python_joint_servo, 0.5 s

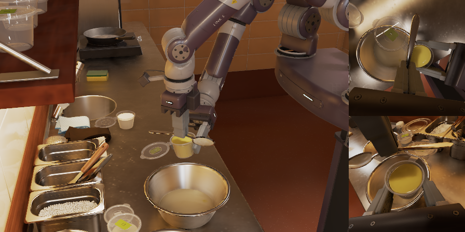R joints -18 14 85 57 133 43 27, 491 73 144, 52 70 -49, 76 -64 -11, 56. L joints -7 41 6 86 7 49 141, 510 109 211, -6 -9 -99, -66 -75 10, 6. Torso joints 871. Camera 697 915 676, -18 -87 -46, -98 21 0
right.servo_j([-0.322, 0.248, 1.486, 0.996, 2.313, 0.752, 0.472])
right.gripper.move(0.056)
left.servo_j([-0.129, 0.716, 0.108, 1.510, 0.129, 0.854, 2.463])
left.gripper.move(0.006)
torso.move(0.871)

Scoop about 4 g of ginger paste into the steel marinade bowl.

right.servo_j([-0.322, 0.247, 1.487, 0.997, 2.314, 0.754, 0.471])
right.gripper.move(0.049)
left.gripper.move(0.000)
